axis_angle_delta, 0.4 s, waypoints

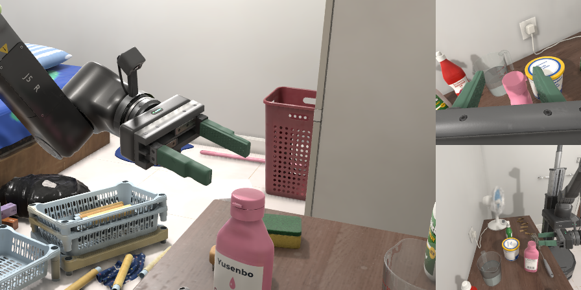R 530 -398 238, -29 -94 -17, -92 32 -20, 66. Camera -137 -612 496, 90 30 -32, 33 -94 5

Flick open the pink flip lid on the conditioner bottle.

position: -1.0 -2.1 -2.2
